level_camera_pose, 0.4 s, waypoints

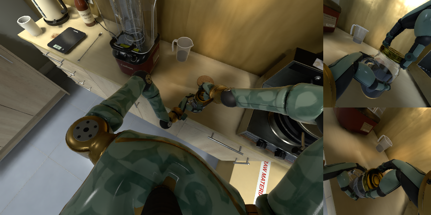R 183 487 259, 0 100 0, -4 0 100, 61, tips 11 3 105, 19 77 106, 5 78 106. L 181 551 258, 96 28 8, 8 -1 -100, 65, tips 13 -2 105, 17 -79 105, 3 -79 105. Camera 610, 0 92 39, 100 0 0
R546622315500600500496500600061t500500500i500500500m500500500 L545638314596528508508499400065t500500500i500500500m500500500

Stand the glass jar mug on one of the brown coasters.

R546622315500600500554500584047t505544490i498472497m500482498 L545638315596528509510500400050t503455490i499531497m500516498
